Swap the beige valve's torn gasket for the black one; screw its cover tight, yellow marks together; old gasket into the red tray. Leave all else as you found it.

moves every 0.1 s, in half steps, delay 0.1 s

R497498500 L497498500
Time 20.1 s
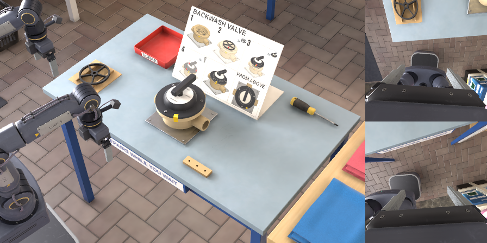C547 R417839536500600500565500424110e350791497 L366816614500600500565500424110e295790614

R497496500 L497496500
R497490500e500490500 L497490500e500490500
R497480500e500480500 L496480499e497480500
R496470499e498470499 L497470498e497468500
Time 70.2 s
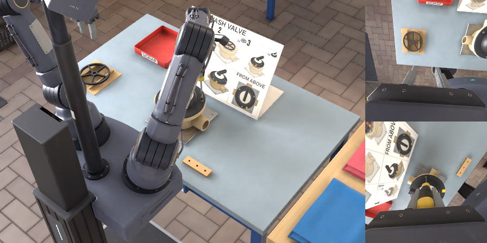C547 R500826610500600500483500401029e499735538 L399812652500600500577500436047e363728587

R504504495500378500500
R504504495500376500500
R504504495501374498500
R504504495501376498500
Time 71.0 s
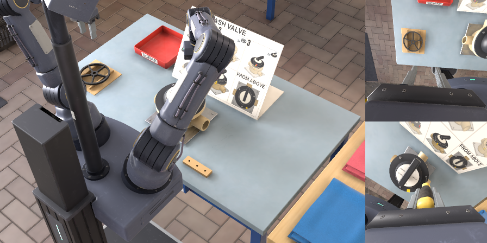C547 R500826609500600500599500517029e511741536 L399812652500600500577500436047e363728587

R503504500501378498500
R503502500501376498500
R503502500501376498500e533526502
R501502498501378498500
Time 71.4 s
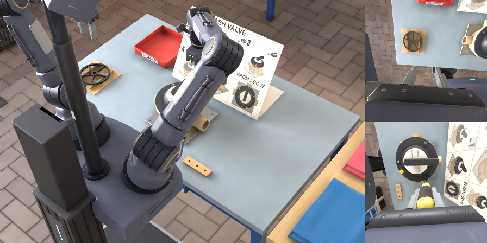C547 R501826610499600500558501581029e516745536 L399812652500600500577500436047e363728587

R500502500501378498500
R500502500500376500500
R500502500500374500500
R501502498502386501500
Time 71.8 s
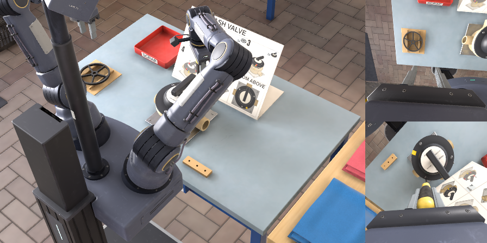C547 R500826610500600499462500592029e522750537 L399812652500600500577500436047e363728587

R501502498502428501500
R500502497501470498500
R500502497501494498500
hold
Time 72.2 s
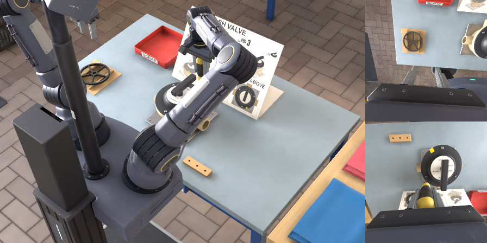C547 R500826610499600500419500559029e525753537 L399812652500600500577500436047e363728587

R501502498
R501494498
R501488498500508500500e501500498
R501488498501550498500e492490497
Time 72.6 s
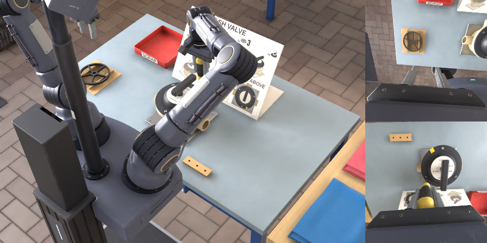C547 R501826610499600500419500559029e525753537 L399812652500600500577500436047e363728587

R501494496501594498500e482480497
R499496494500618500500
R501498496500622500500
R500498497500624500500
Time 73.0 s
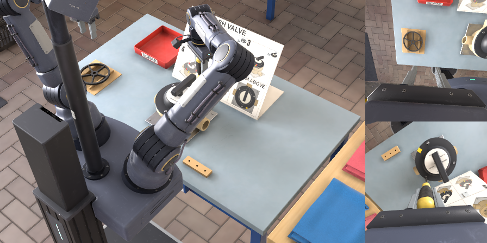C547 R501824610500600500463500593029e522750536 L399812652500600500577500436047e363728587

R500498497500620500500
R498498496500622500500
R499498494500620500500
R499498494500622500500e478484499
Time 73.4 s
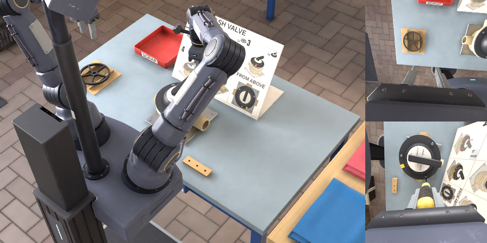C547 R501824610500600500550500587029e516744536 L399812652500600500577500436047e363728587

R498498496500622500500
R498498496500624500500
R498498496500622500500
R498498499500622500500
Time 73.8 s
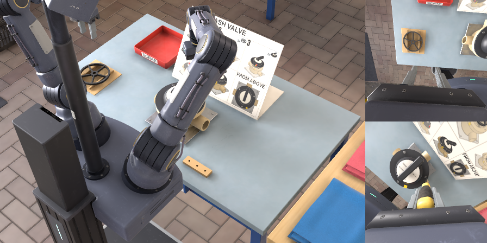C547 R501824609500600500599500515029e510740536 L399812652500600500577500436047e363728587

R498498499500622500500
R497498498500620500500
R497498498501620498500
R498498499501622498500
